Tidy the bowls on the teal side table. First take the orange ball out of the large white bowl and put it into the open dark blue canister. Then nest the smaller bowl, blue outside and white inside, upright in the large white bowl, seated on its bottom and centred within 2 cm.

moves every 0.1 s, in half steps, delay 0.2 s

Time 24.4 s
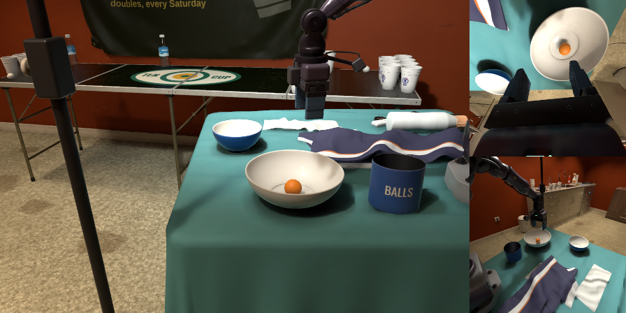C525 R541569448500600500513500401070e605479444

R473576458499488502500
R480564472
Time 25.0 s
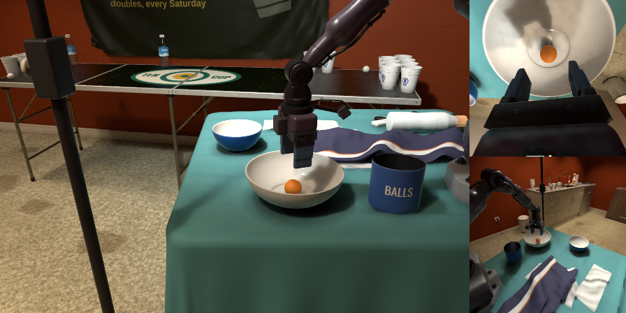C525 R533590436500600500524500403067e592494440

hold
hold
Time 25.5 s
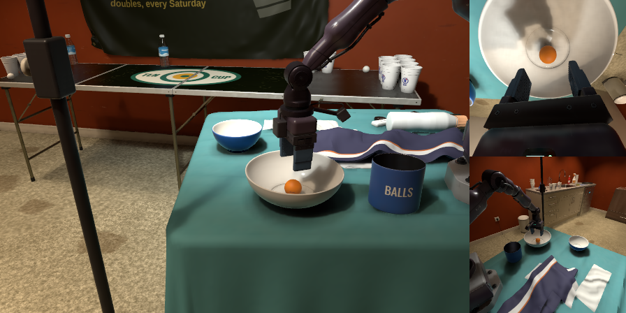C525 R533591436500600500524500403067e591495440

R498570499
R498562499
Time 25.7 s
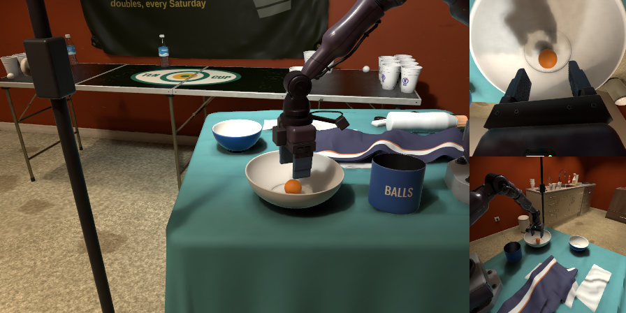C525 R533597436500600500524500403067e589498440

R498544499
R500522500
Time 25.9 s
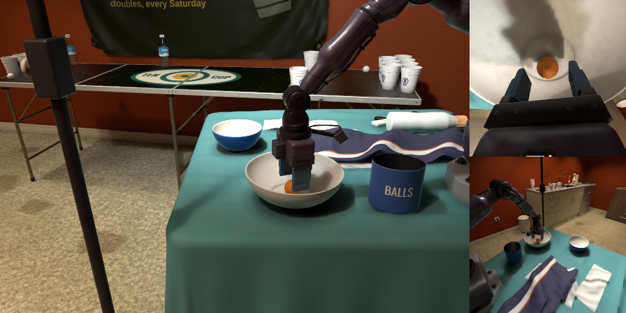C525 R532605436501600500524500403067e587503440

hold
hold
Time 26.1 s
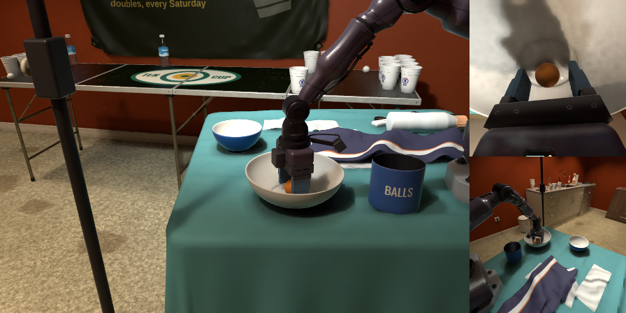C525 R532609436500600500524500403067e585506439

R500500500500500500468
R500500500
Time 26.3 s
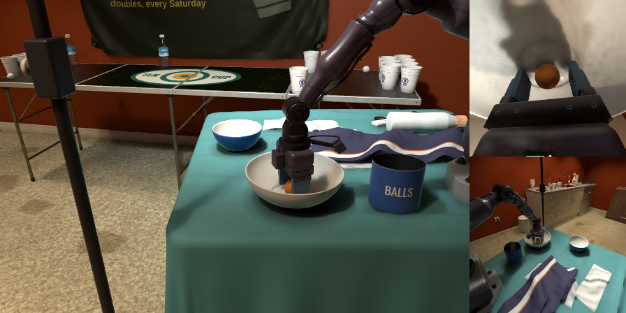C525 R532609436500600500524500403067e585507439

hold
hold
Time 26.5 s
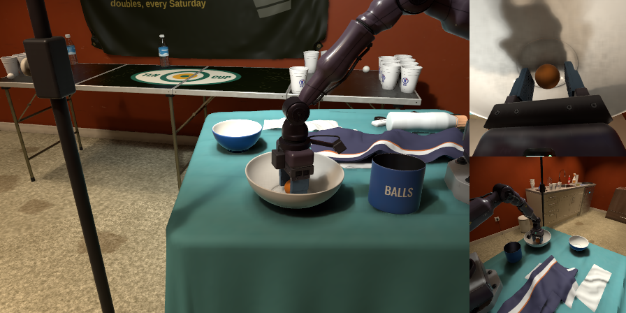C525 R532609436500600500524500403044e585507439

hold
hold
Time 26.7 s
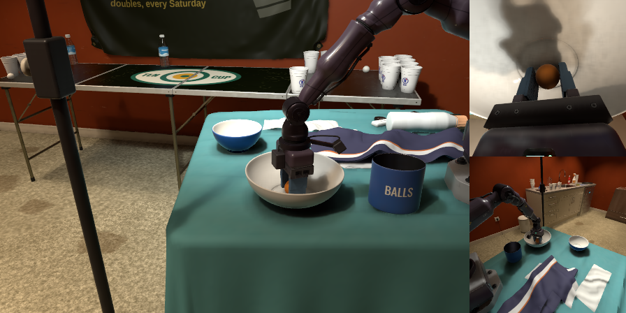C525 R532609436500600500524500403037e585507439

R500478500
R500454500499498502497
R503426499499494502496
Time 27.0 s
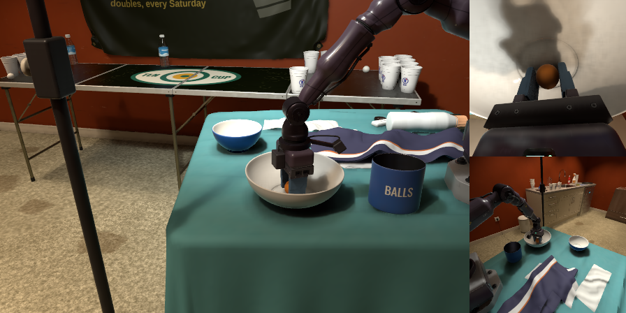C525 R532609436500600500524500403036e585507439

R507408497497492501509
R525402495497488501500
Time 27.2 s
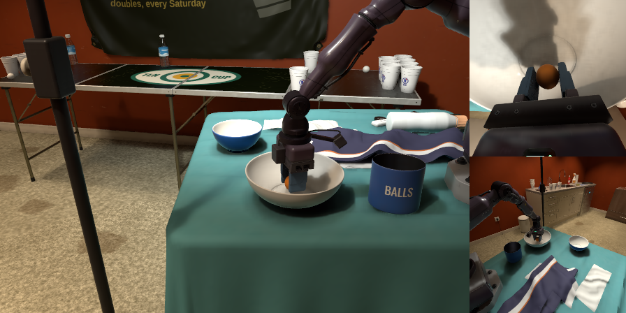C525 R532604436500600499525500403035e586503440

R548412494497488501500
R573438489496486499500
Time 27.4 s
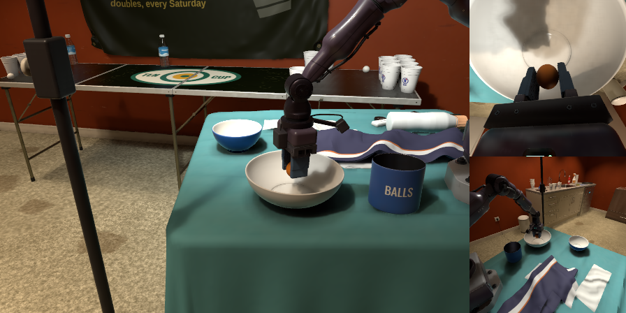C525 R533594435499600499528499404034e590496440

R592464485496484499500
R602486484497486501500
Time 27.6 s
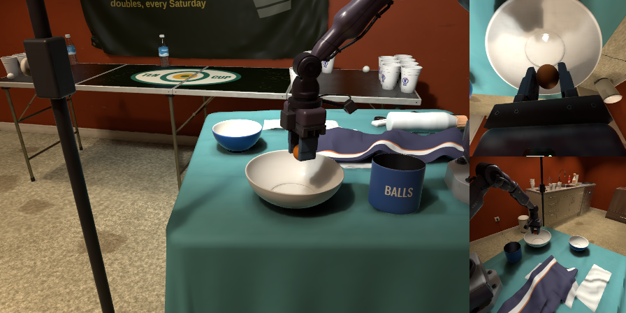C525 R538584435499600498532498405035e596488441

R608498483497486501500
R609504484496486499500
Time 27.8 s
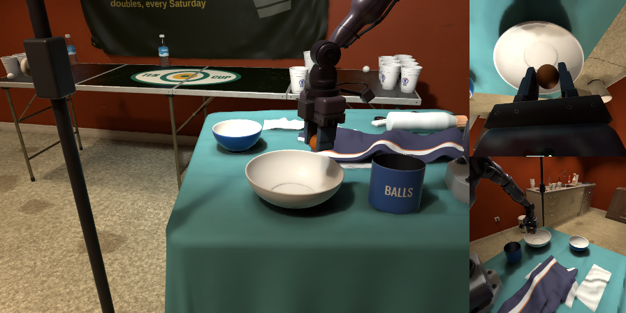C525 R548580434499600496538497408036e603480442

R608506483496486499500
R599506485497488501500
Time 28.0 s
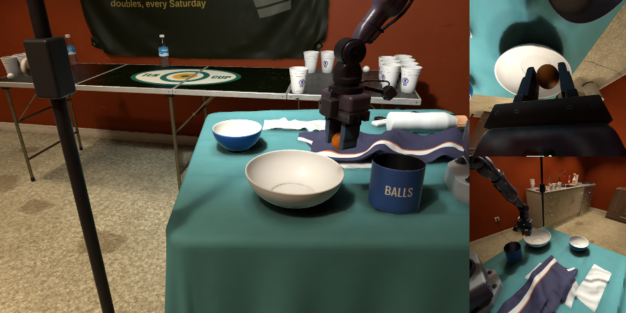C525 R559580432498600495543496410036e610475442

R589504485497490501500
R567502490498492499500
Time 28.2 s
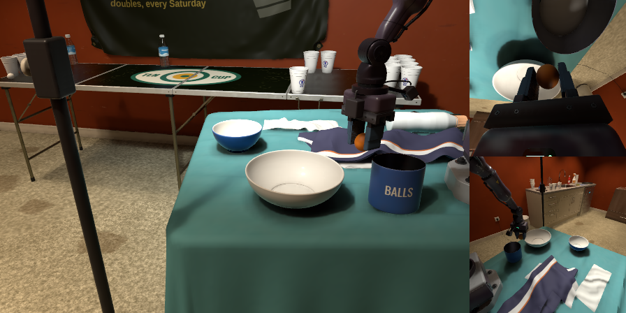C525 R571580431498600493547495412036e616471442

R546502492498494499500
R524502497
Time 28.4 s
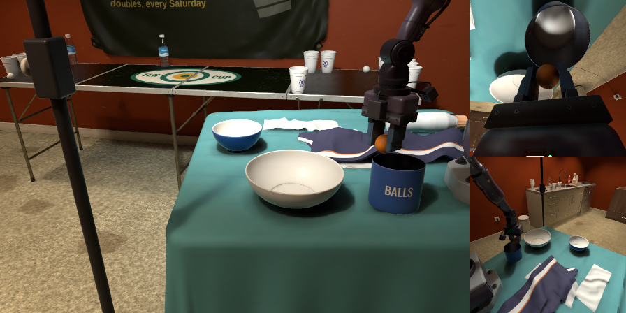C525 R581581429498600492551494414036e621468442

hold
hold
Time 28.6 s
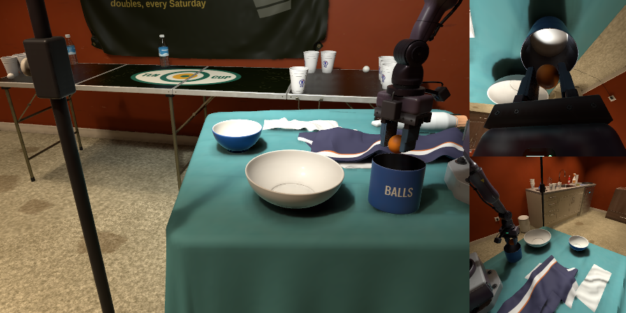C525 R586581429498600492553494415036e623467441

hold
R501518498
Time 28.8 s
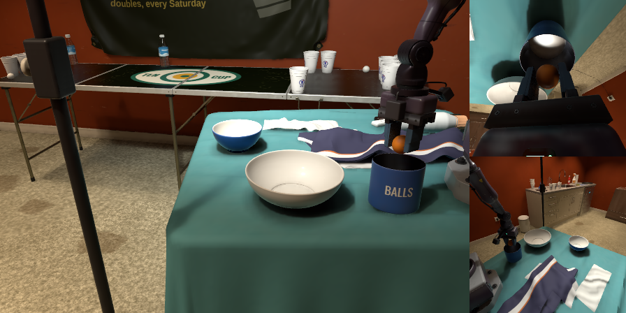C525 R587581429499600491553494415036e624467441

R504538498
R505552496
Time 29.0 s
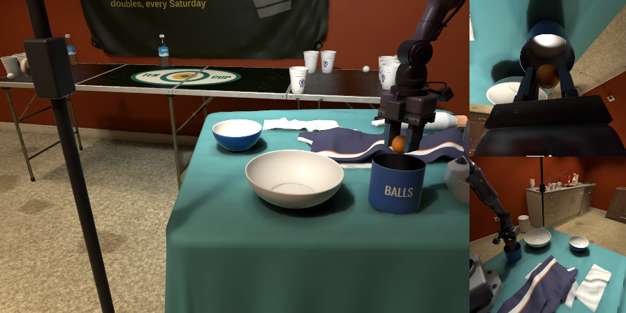C525 R587581429499600491553493415036e624467441

R502560497
R501562496
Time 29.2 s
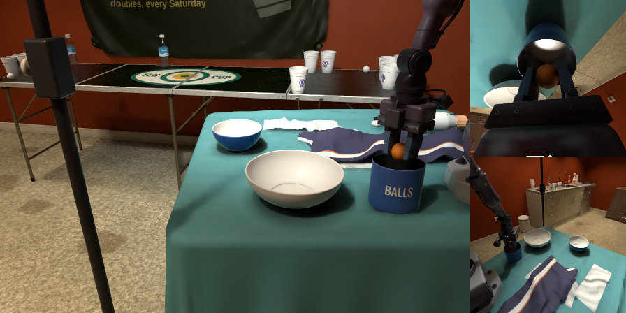C525 R588586428499600491553493415036e620469442

R499558494
R499548494
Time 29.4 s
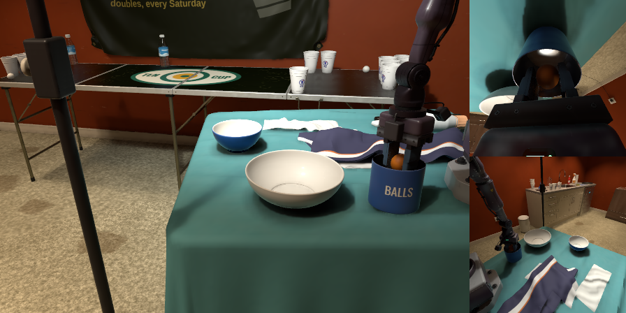C525 R588593428499600491553493415036e613473441

R499536497500500500511
R500518500
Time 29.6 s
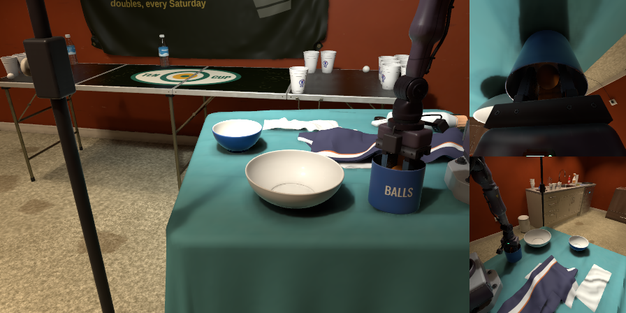C525 R588599427499600491553493415036e607477440

hold
hold
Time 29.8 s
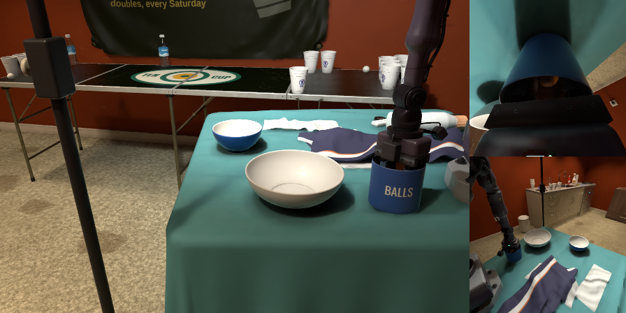C525 R588603427499600491553493415047e603481439

hold
hold
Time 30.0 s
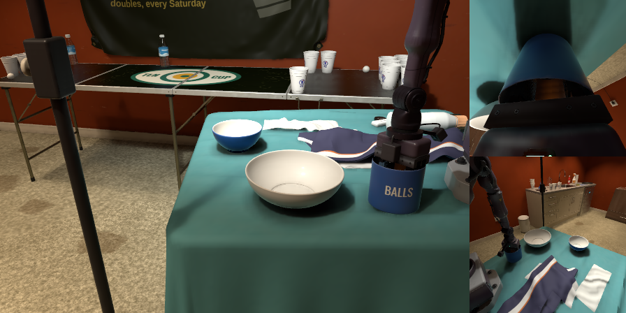C525 R588603427499600491553493415047e602481439

R502480501
R501454503
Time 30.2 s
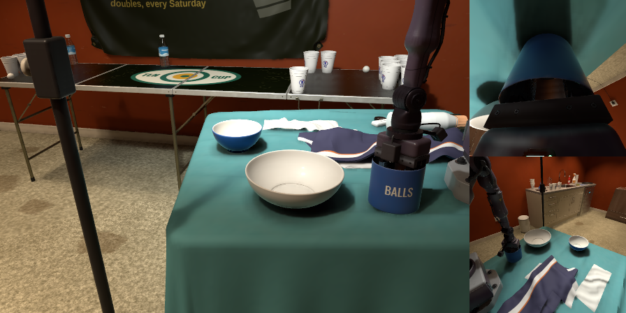C525 R588603427499600491553493415047e602481439

R501424506
R501406510
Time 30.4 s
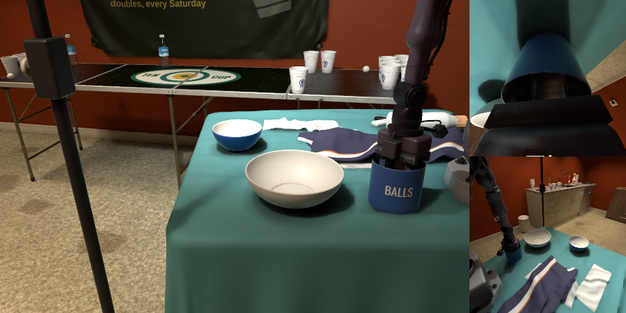C525 R588600427499600491553493415047e604480439

R490400522501496503500
R478408536502494504500
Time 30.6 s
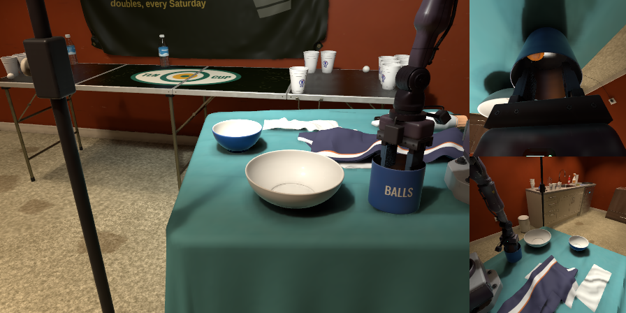C525 R588590428499600491553493415047e611474441

R456438555506490506500
R436468573507484507497
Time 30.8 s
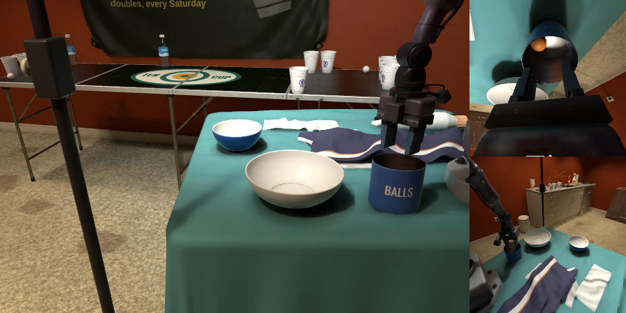C525 R586580431497600492554495416047e623468442

R429488585509480508500
R426496588509482511500
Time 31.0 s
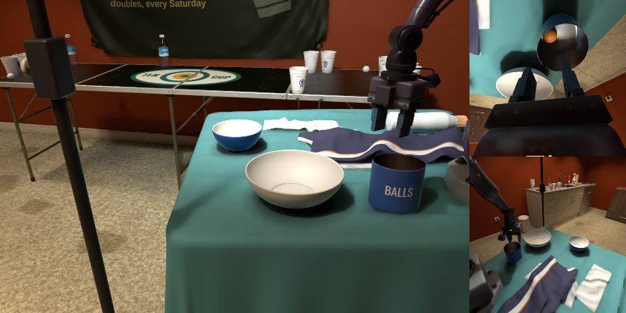C525 R581574437495600494558498419047e628465443

R425500587511482512500
R425500587512482511500
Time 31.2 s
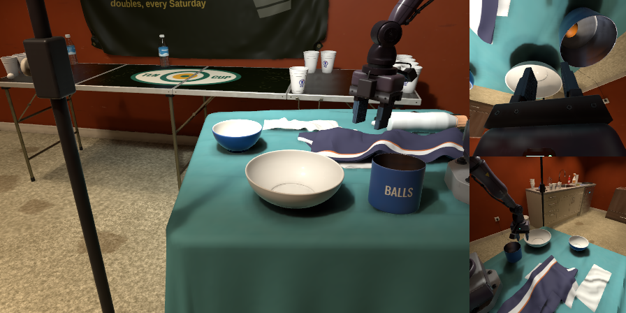C525 R573573446492600496564502423044e626467447

R425498587510480509500
R423498586510480509497
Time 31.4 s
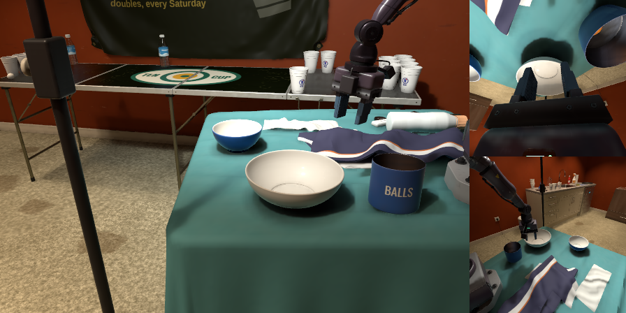C525 R564573455488599500569508428044e622469451

R423498586512482511500
R425500587513482509500
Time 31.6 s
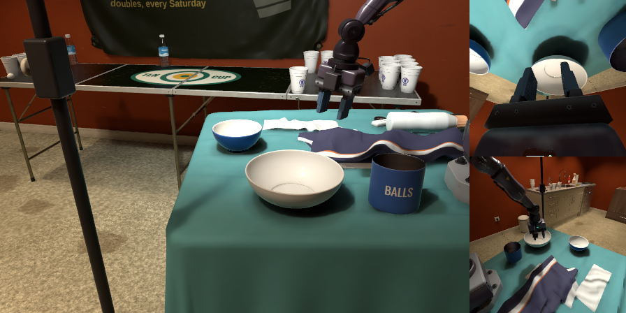C525 R556573465485599502574512434044e618472455

R425500587513482509500
R423504586513482509500
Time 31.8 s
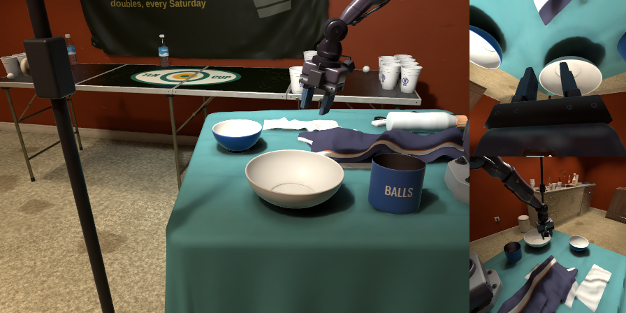C525 R548572474482598505578518440041e615476459

R424512584513484509500
R428524579512484508497
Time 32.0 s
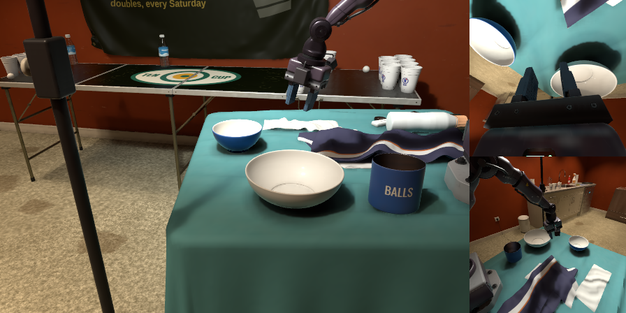C525 R539572483478597508581522446041e611481463

R435542565510488507500
R446554548507492504500
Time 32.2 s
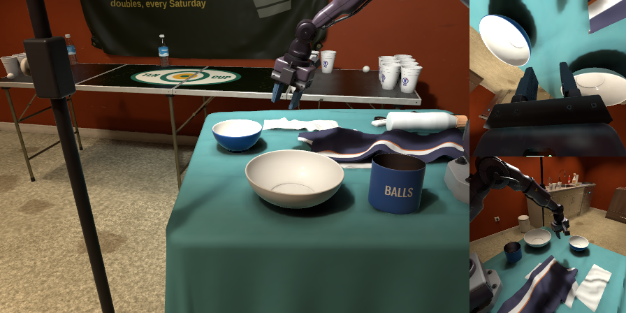C525 R531574492475596511584527452041e606487468

R464552529505494503500
R481542514
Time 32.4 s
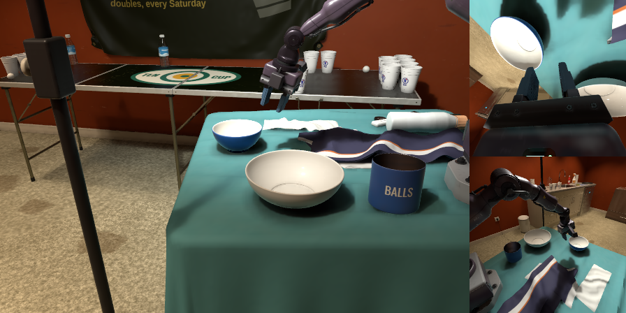C525 R524579498473596513585530456038e602495471

R491524503
hold
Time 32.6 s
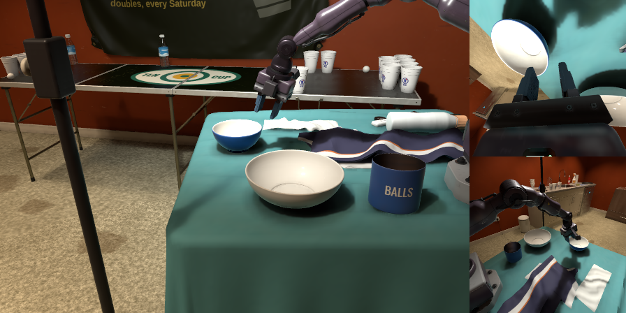C525 R521584500472595513586531458038e598502473

hold
hold
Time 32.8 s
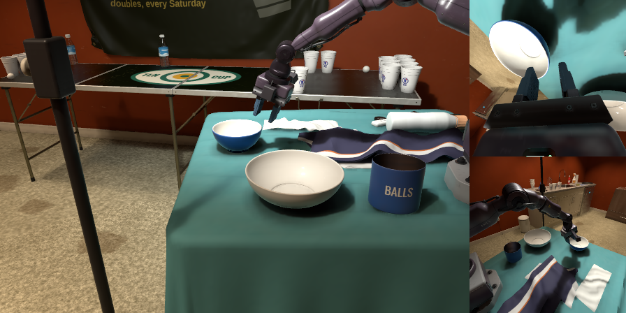C525 R521586501472595514585531458038e597504473

R493520503
R487540508
R483554510498500499500
